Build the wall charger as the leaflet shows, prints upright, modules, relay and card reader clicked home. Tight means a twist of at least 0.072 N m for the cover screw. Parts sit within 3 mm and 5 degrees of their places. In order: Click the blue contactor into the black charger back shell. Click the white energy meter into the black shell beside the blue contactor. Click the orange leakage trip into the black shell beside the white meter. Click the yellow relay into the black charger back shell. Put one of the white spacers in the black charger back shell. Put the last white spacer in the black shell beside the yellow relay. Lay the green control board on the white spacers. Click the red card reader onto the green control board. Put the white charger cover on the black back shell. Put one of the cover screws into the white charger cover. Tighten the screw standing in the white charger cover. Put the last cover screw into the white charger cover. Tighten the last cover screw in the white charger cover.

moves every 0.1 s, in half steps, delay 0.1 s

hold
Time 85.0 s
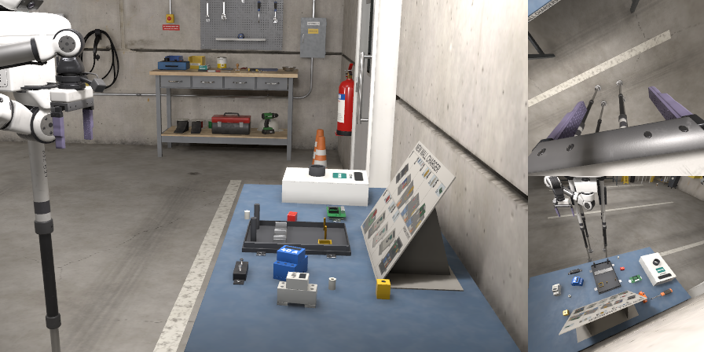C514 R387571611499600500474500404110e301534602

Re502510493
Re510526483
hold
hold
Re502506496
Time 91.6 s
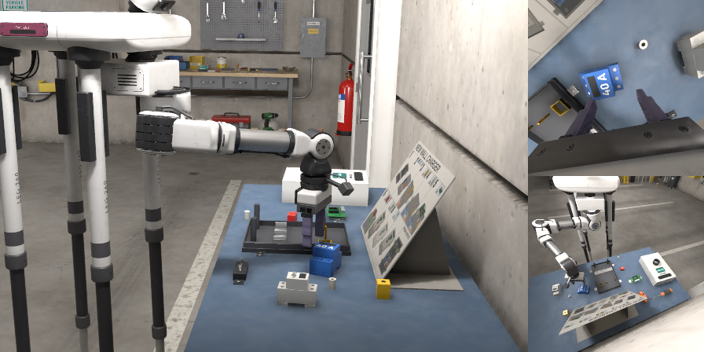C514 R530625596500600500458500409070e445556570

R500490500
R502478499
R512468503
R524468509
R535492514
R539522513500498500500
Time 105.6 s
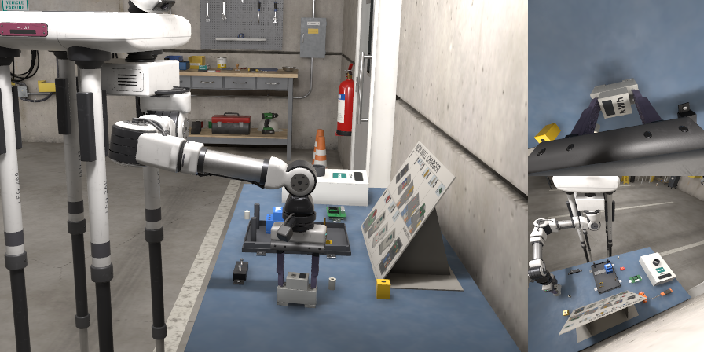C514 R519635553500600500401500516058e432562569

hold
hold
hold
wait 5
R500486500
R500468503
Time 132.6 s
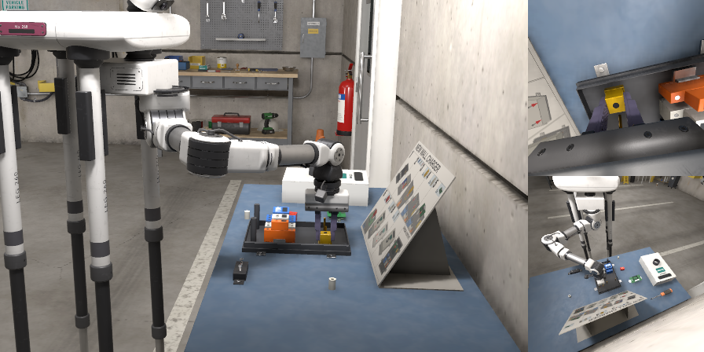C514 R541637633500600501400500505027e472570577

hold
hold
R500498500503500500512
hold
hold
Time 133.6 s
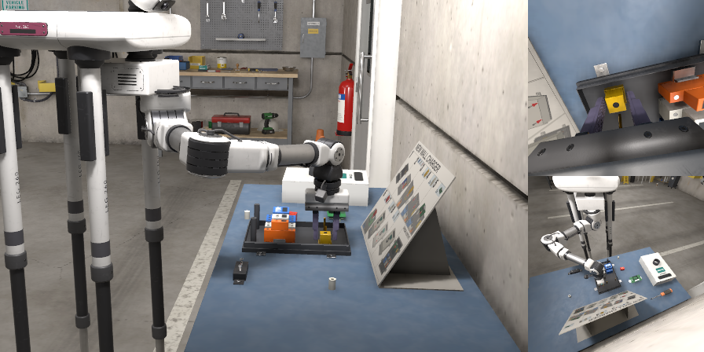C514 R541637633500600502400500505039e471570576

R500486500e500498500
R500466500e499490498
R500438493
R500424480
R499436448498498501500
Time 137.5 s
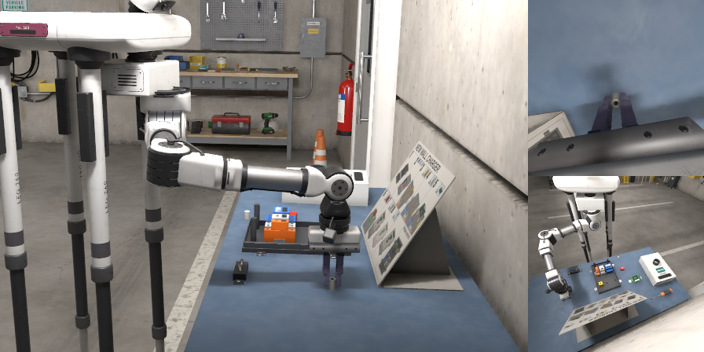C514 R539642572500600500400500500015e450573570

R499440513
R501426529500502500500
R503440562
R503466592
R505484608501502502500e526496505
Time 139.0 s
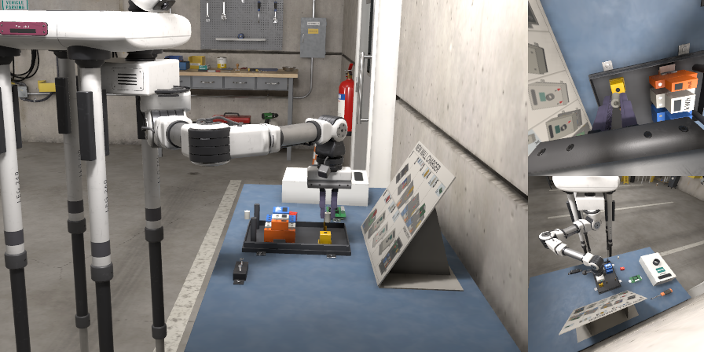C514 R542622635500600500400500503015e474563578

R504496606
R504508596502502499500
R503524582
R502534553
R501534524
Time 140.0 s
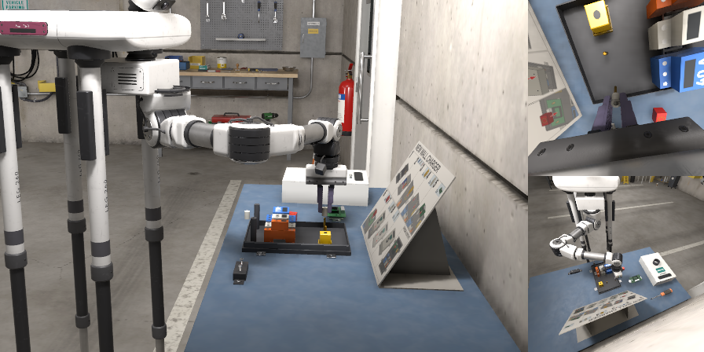C514 R544628664500600500400500505015e493565590

R500518497
R500526497
R502528499
R500532500
R500534500
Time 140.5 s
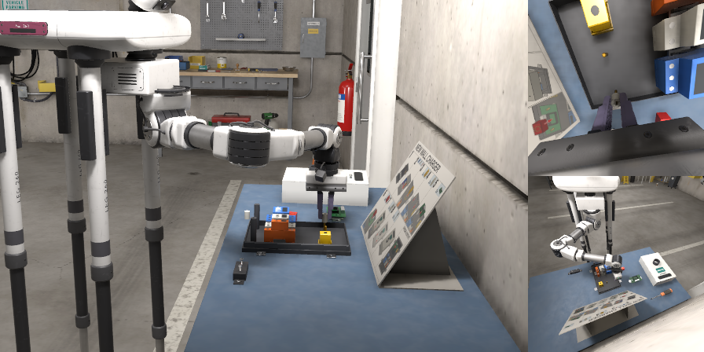C514 R544633663500600500400500505015e493567590

R500532500
R500528500
R500518500
hold
hold
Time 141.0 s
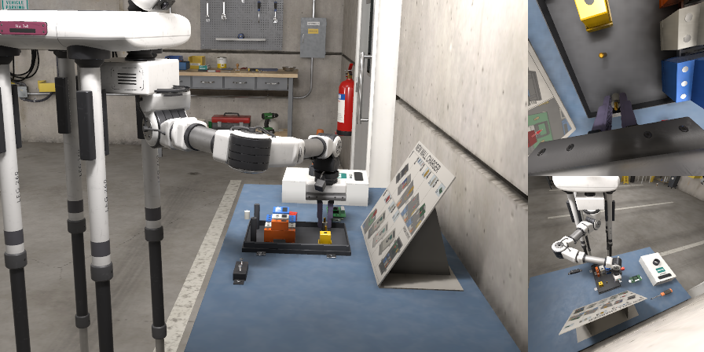C514 R544639664500600500400500505014e493570590

R500508500498500501513
hold
hold
hold
hold
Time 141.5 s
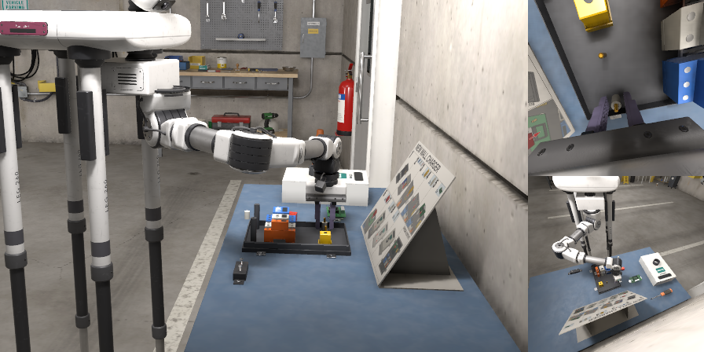C514 R544640663500600499400500505027e493570591

hold
hold
hold
R500488500
R500474500
R500454500
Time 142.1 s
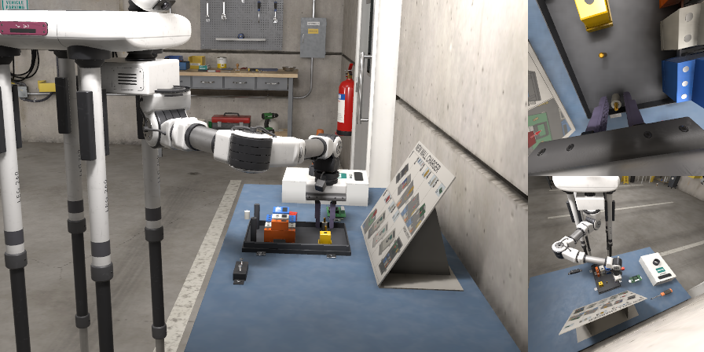C514 R544639664500600499400500505027e493570591

R500440500
R500432500e495472496
R500434500
R500448500
R500464500
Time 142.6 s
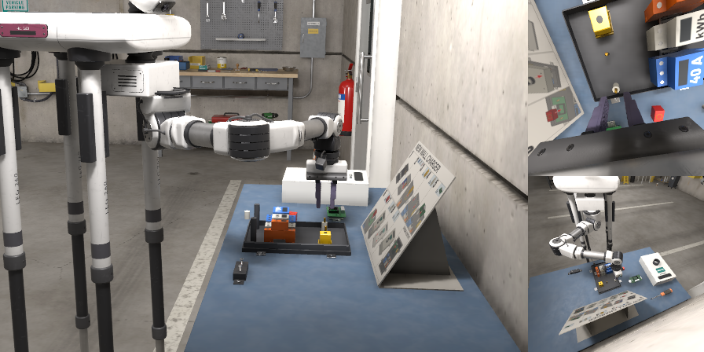C514 R544623664500600500400500505027e493563590

R500484500
hold
R500500500
hold
B499500500
B490501500
B476503500
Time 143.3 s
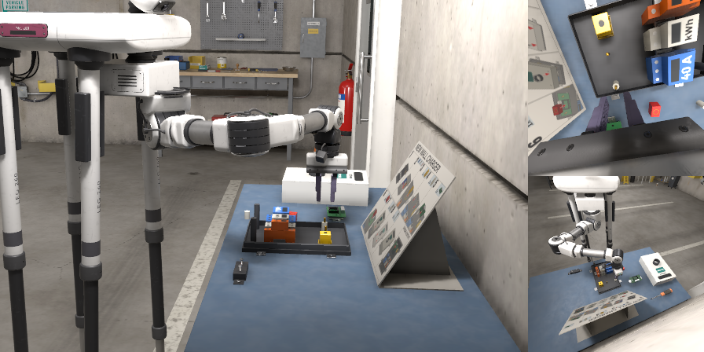C514 R544620664500600499400500505027e491561591

B462504500
B456505500
B461504500
B476503500
hold
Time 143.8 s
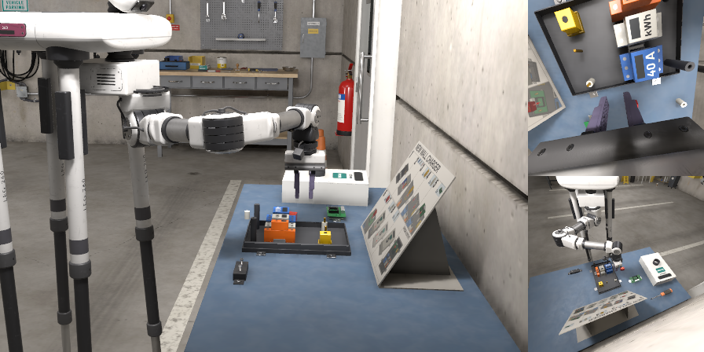C514 R527620670500600499400500505027e476561597

hold
hold
hold
hold
hold
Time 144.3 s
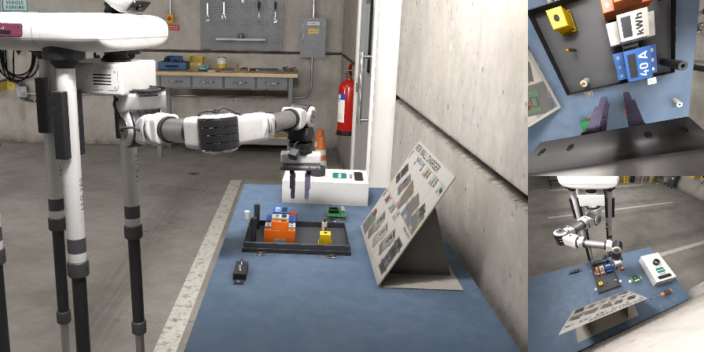C514 R526620671500600499400500505027e475561597

hold
R487504509
R471508518502500499503
R450514534502498499500
R433520544500498500507
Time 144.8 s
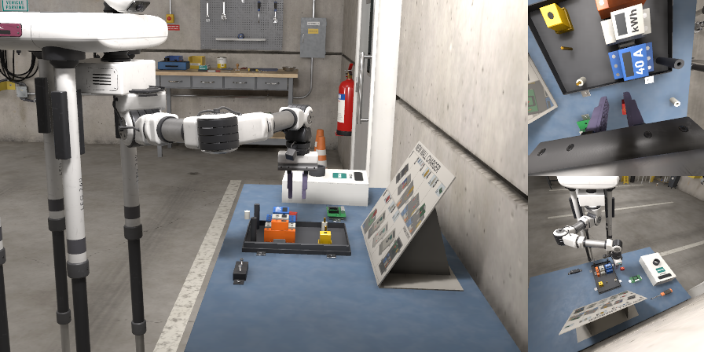C514 R522621673500600500400500505027e474561597

R419524555500496500500
R414524558500496500505
R412524559501496502500
R414526555501496502503
R419528552
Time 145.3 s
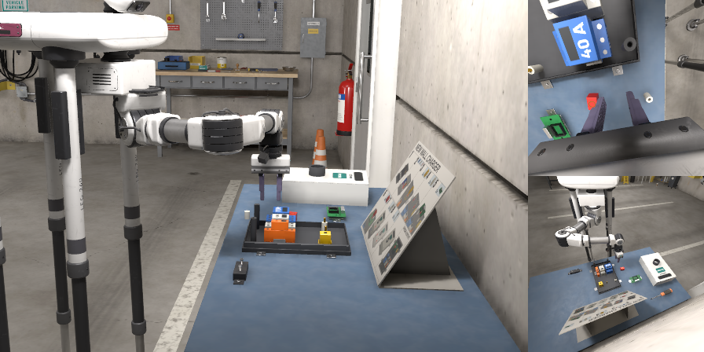C514 R501627688500600500400500502040e479563601

R428530548501498502500e533520535
R450530534e527522530
R471528518e516518518
R488518507e506512508
R497506502500498500500
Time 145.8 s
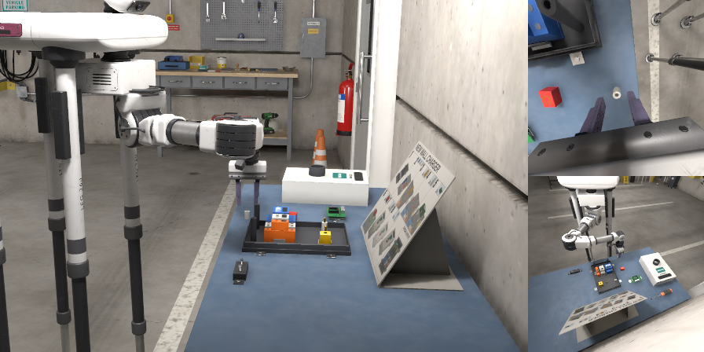C514 R488635696500600500400500501040e485567607

R500500500
hold
R500502500
R503508500
R503518500500502500494
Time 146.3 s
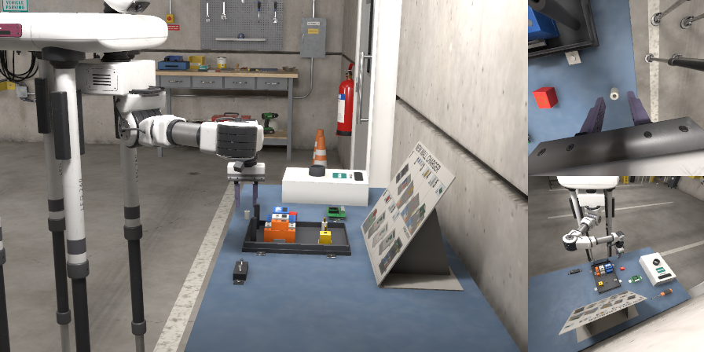C514 R488635697500600500400500500040e485567607

R504526502
R504528502500500500490
R503524500
R502518499
R500510500
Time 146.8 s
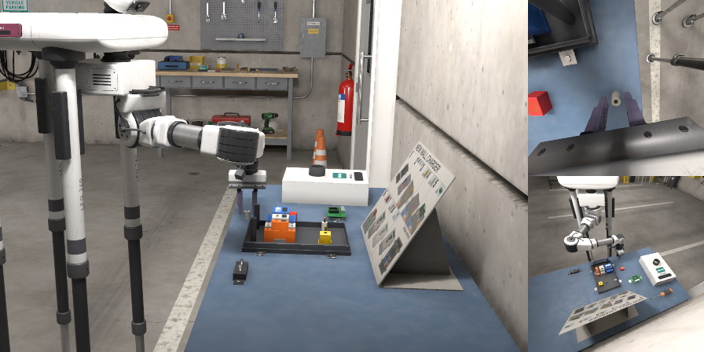C514 R488641697500600500400500500030e486570608

hold
hold
R500500500500500500482
hold
hold
hold
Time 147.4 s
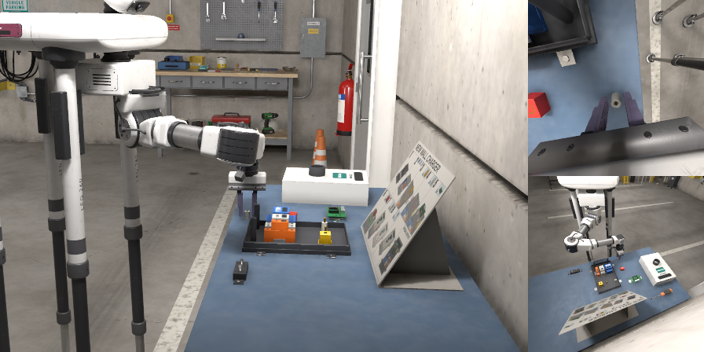C514 R488642697500600500400500500021e486570608

hold
hold
R500482500
R502462499
R505434496
R510416490
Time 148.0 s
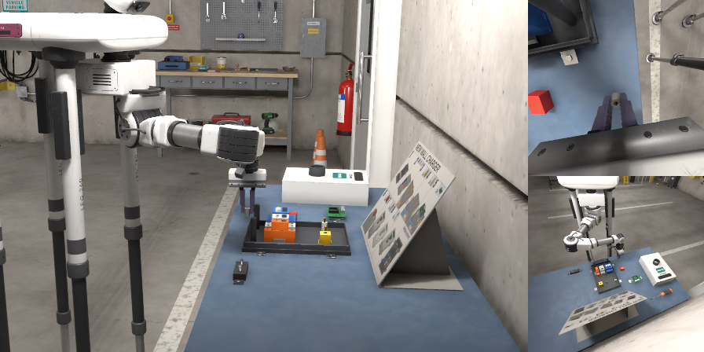C514 R489637697500600500400500500015e485566607

R532420469
R557440446500502500500e455478456
R575462430e449492451
R580478424500504500500e454500461
R584486421
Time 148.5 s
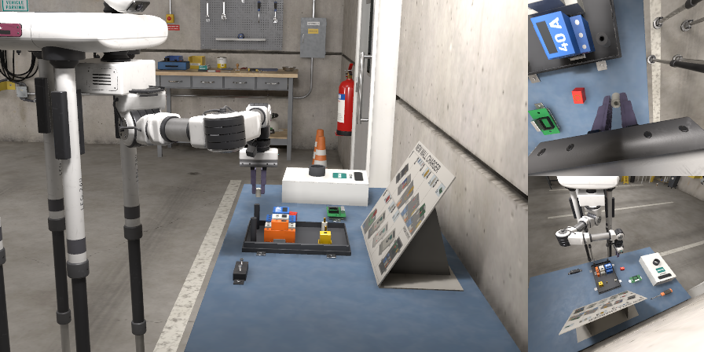C514 R501621685500600501400500501015e475561598

R584488421
R584486421500502500500
R582486422
R582486422499502498500
R583488424499502498500
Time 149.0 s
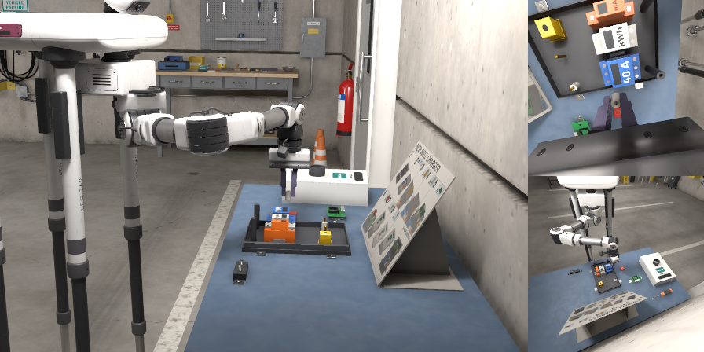C514 R522617665499600501400499503015e468561593

R582494425
R577506429499502498500
R563530441499502498500
R547550456
R525556477
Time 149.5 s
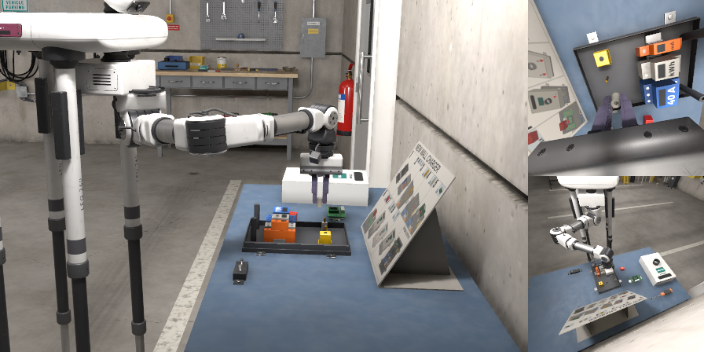C514 R540618648499600501400499505015e469562593

R508546491
R500526500
R500508500500502500500
hold
hold
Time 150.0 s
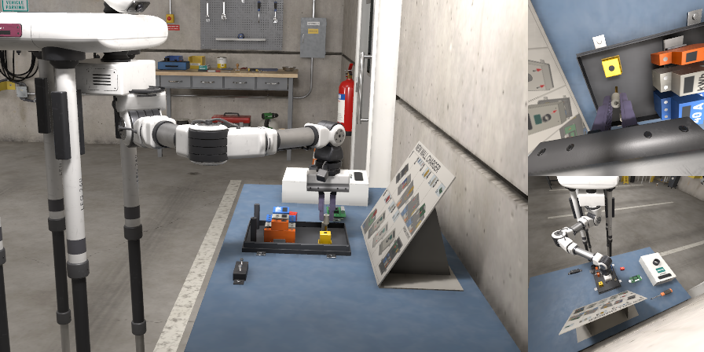C514 R543628645500600501400500506015e470566593

R498510501
R497520502
R498526501
R498526501
R500532500
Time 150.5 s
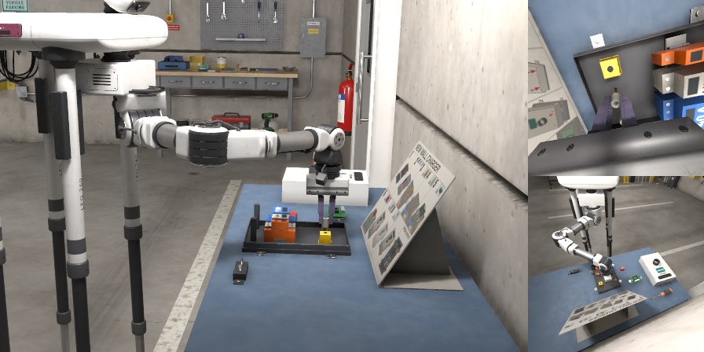C514 R543631645500600500400500506015e470568593

R500534500
R500534500
R500528500
R500518500
hold
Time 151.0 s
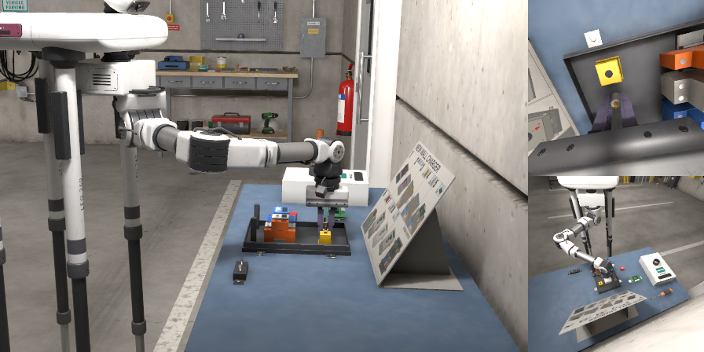C514 R543639645500600501400500506015e470572593

hold
R500504500500500500512
Re496510498
hold
hold
R500504500
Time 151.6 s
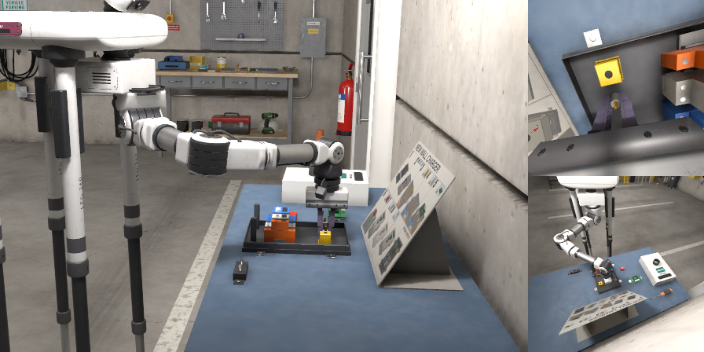C514 R543640645500600501400500506025e470573593

R500500500
hold
hold
R500484500
R500464500
R502438506
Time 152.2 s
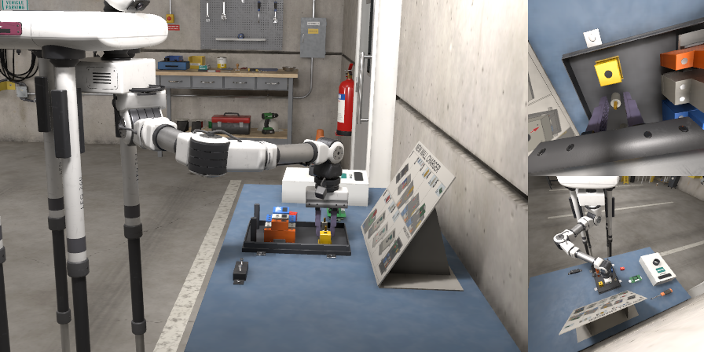C514 R543637645500600501400500506027e470572593

R503424518500500500510
R511432549
R516456580500498500519
R520480602
R522494605500500500510
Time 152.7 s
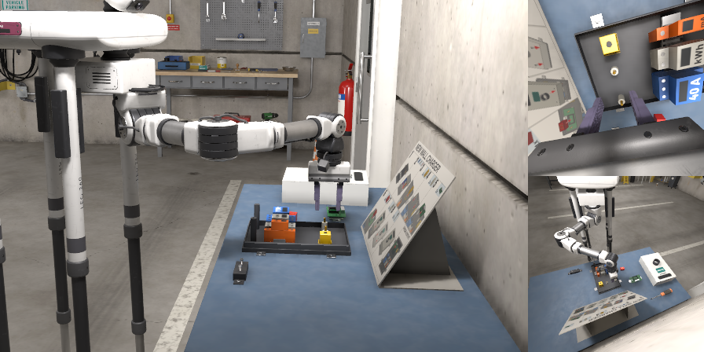C514 R545623657500600501400500505046e475565597

R524500607
R522500608500500500509
R522500608
R524502607500500500509
R522506605
